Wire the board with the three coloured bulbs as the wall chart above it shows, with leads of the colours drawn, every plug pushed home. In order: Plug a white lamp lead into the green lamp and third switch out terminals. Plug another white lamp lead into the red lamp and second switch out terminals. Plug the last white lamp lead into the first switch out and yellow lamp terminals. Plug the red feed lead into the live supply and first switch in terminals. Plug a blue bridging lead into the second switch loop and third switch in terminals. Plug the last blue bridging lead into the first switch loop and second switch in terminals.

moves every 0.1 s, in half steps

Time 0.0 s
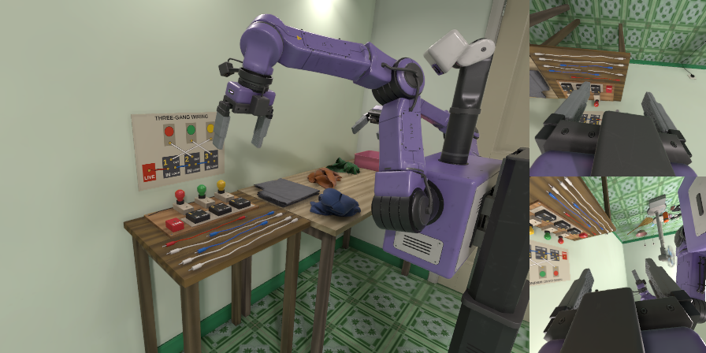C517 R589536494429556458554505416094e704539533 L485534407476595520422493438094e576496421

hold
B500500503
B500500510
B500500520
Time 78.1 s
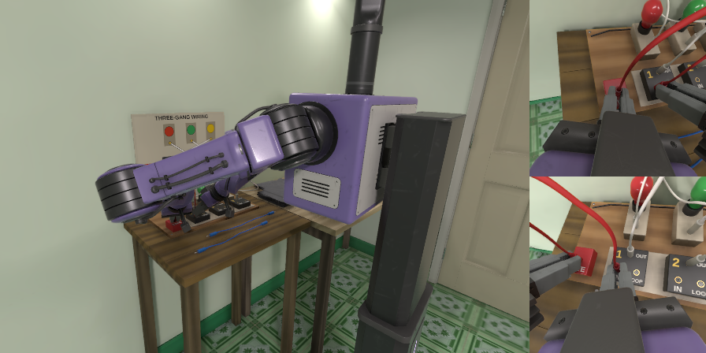C517 R439616496437570532546500589010e540542516 L423616483472570566592500539010e440549368

R500524500 L500524500495500496500
R498530501 L500528500
R498534501495500494500 L500534500492500496500
R498540501 L500538500
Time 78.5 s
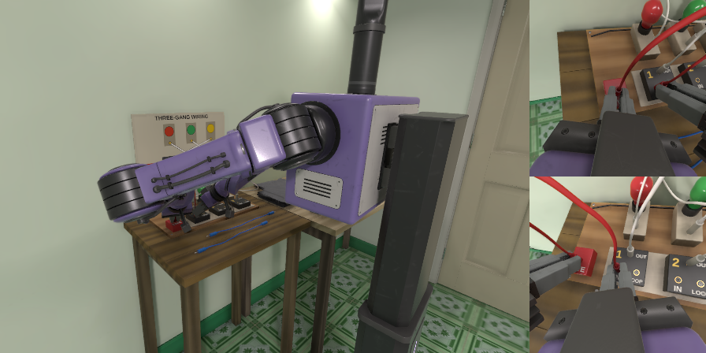C517 R439616496436570533546500589010e540542515 L423616483472570566592500539010e440549369

R498544501 L500544500
R498550501494498489500 L500548500491500494500
R492508506499500498500 L492508506499500498500
hold
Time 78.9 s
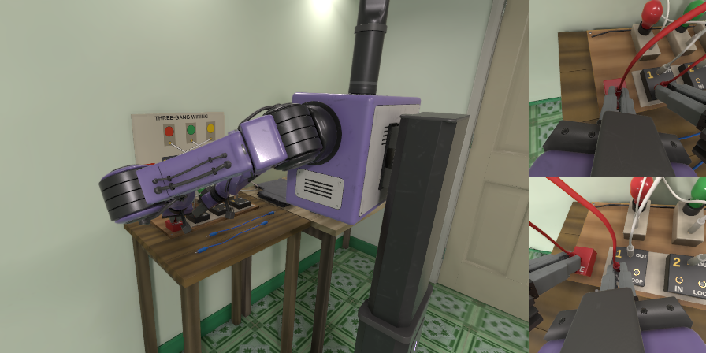C517 R439617496436569533546500589010e540542515 L423616483471569566592500539010e440550369

hold
hold
hold
hold
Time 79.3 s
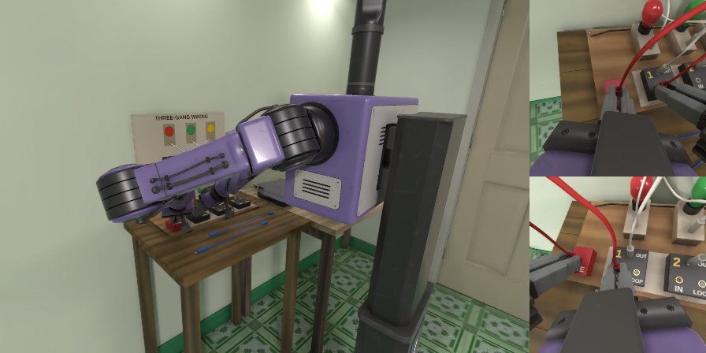C517 R439617497436570532546500589010e540542515 L423616483472570566592500539010e440549368

R494502505 L492506503
R495504504500500500510 L494504502500500500510
R495504504500500500508 L494504502500500500508
hold
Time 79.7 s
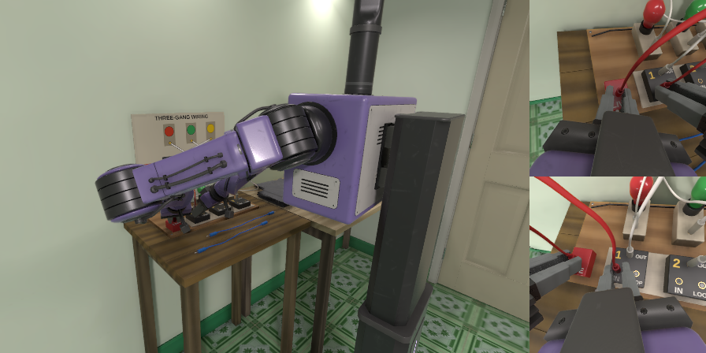C517 R439617497437570533546500589018e540541515 L422617483472570566592500539018e440549368

hold
hold
hold
hold
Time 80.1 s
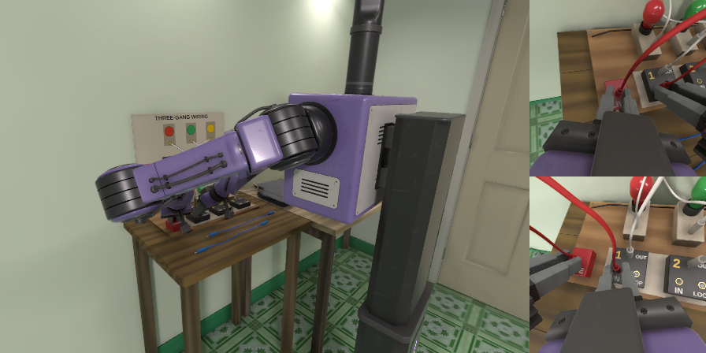C517 R439617497437570533546500589018e540541515 L422616483472570566592500539018e440549368

hold
R502498499 L500496497
R506494495 L504490492
R517484492 L510480483497500500500
R529474489500498497512 L515472474496502501512
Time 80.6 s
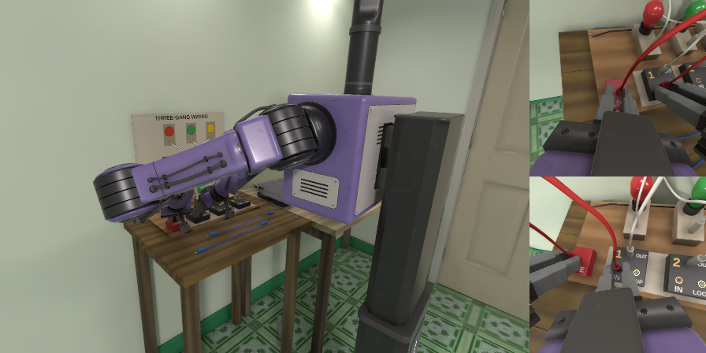C517 R439616496437570532546500589018e540541516 L422615482472570566592500539018e440548367

R544468489501494492500 L522470469487508502500
R558468491502488486500e532470536 L528472467481512504500
R572474499502482479500 L533476473470518507500
R581478505503478473500 L535482477463522507500
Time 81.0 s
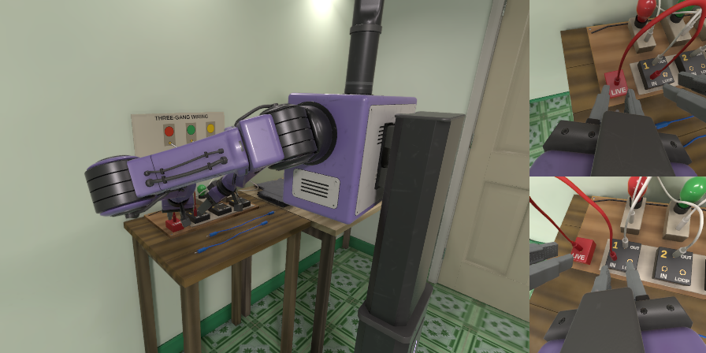C517 R448611495439574530541497591030e545536522 L426610477474575560594505534030e439543364

R589484509503474468500 L536482481459524508500
R593486511504472465500 L538486481457526509500e491476534
R591486515505472464500 L538488484456526511500e493482540
R590488520505472464500 L538492487456526511500
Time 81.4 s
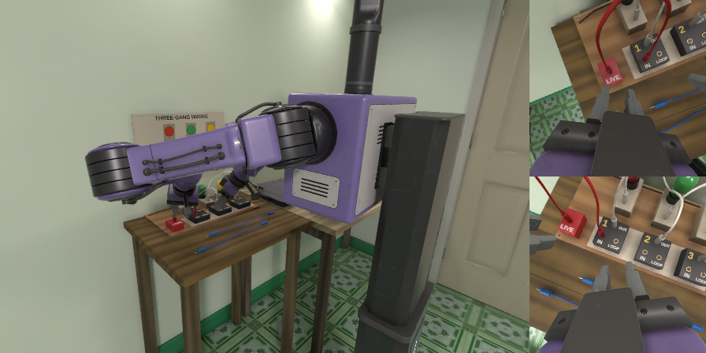C517 R462608497449583523526489596030e552528528 L432608474477586545597516518030e437539368

R587492527505472464500e550462530 L538496494456526511500
R586496536504472465500 L537500500456524511500
R584500542503472463500 L538502504456524511500
R583500548503470463500 L539502506456524508500
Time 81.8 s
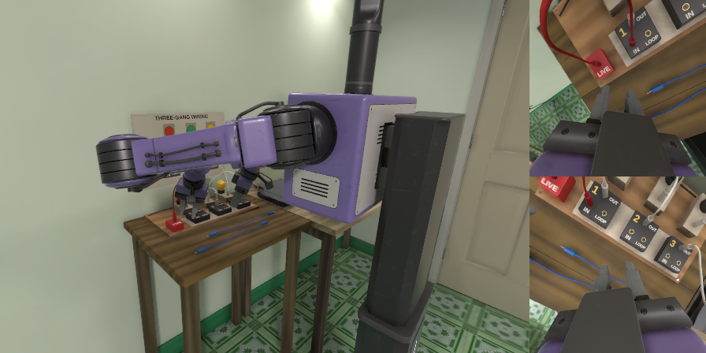C517 R476607502463591519507483598030e560522533 L438607473477594526597524499030e436536379

R583498548504470462500e552476519 L539502506457526509500
R584498550505470464500 L538504504457526509500
R583498548505472464500 L539502506457526509500
R584498550505472464500 L536502505456524511500
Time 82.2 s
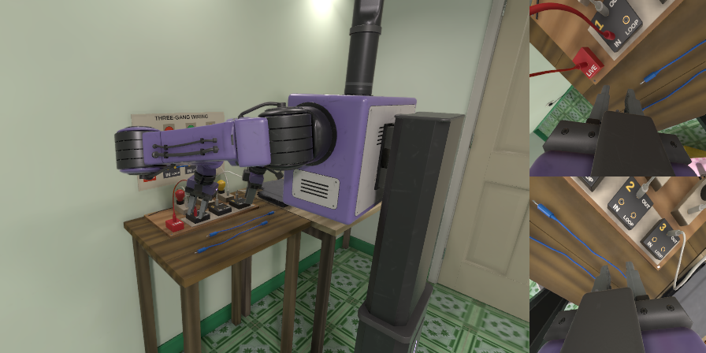C517 R489607510479596517487480597030e569518535 L445608474474596506594526479030e438534392

R584498550505472464500 L538502507456524511500e529490586
R584498550505472464500e540488510 L535502507456526511500e533496585
R584498552504472465500 L535504507457526509500
R584498552503472463500 L532510506457526509500
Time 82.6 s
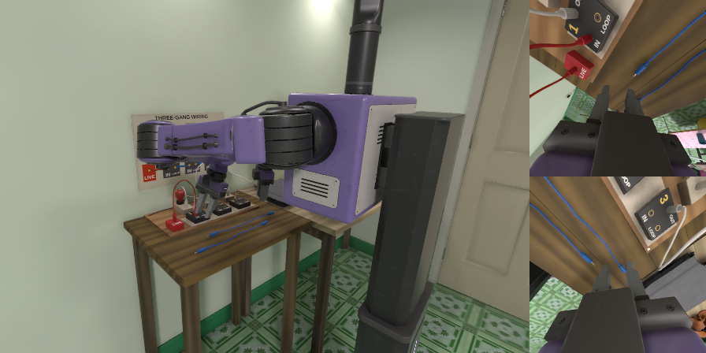C517 R503606518495598518469482593030e575515537 L450608475468594486588524459030e443533406

R584496552504472462500 L529514506457524509500
R584494552505472464500e530488503 L526520505457524509500
R581494552505472464500e527494503 L522522506457526509500
R579496553505472464500e527496503 L522524506457526509500
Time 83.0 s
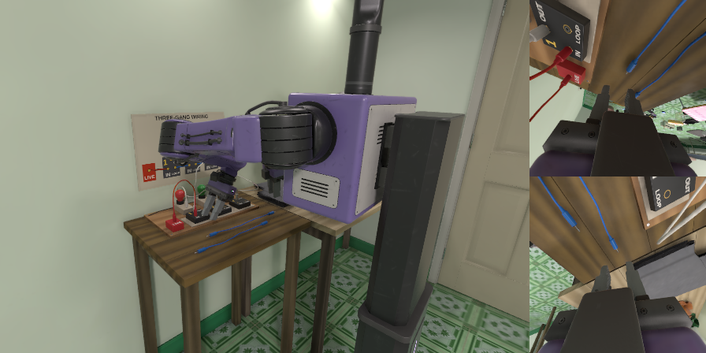C517 R516606526512597520451488586030e581514538 L455611476461587469580516443030e451534419

R570498558504472465500e518498501 L520526507457526509500
R560500560505472466500e511502502 L520526507460524510500
R541504559503476470500 L518524507466520508500
R527508550505482476500 L514524505473516507500
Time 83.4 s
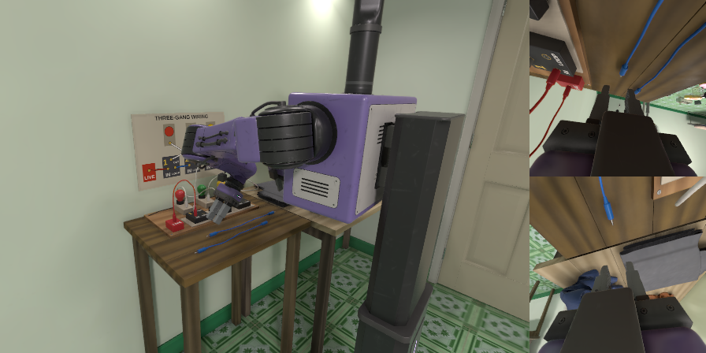C517 R526606536526593526437496577030e584514538 L458615478452576456571504430030e462538429

R515510534502488483500 L510520503482512506500
R506510518 L506516501490508503500
L503510500
hold
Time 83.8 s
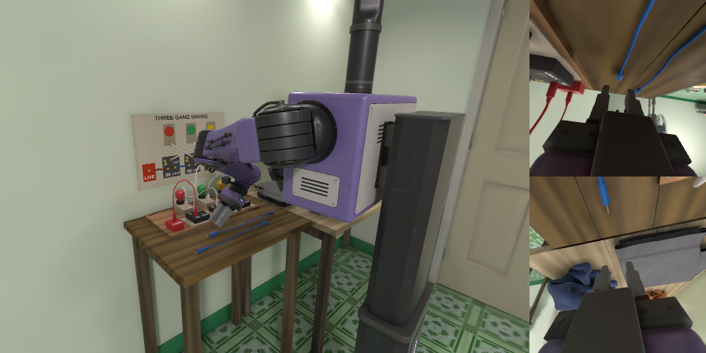C517 R528607540531591528433500574030e582514538 L459618478447570452567500426030e467541432

hold
hold
L497510500500498500488e500512493
L495520496
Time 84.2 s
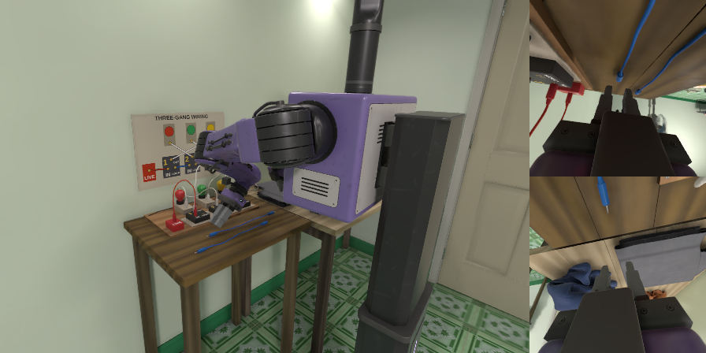C517 R528607540531591528433500574030e582514538 L459619478448571452567500426018e467542432

L492534493500496500500
L492542493
L496538495
L498528497
